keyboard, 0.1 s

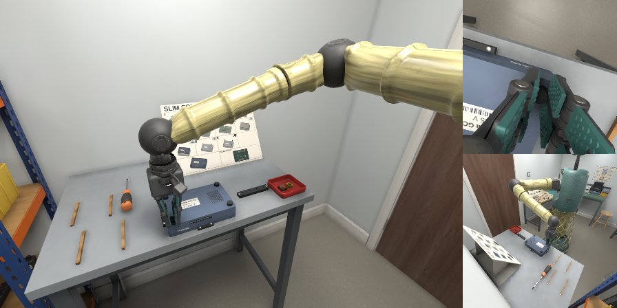R -161 409 446, 0 100 0, -90 0 -43, 13. Base. Camera 472, 0 44 90, 100 -1 0

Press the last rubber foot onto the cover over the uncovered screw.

> r1 x13
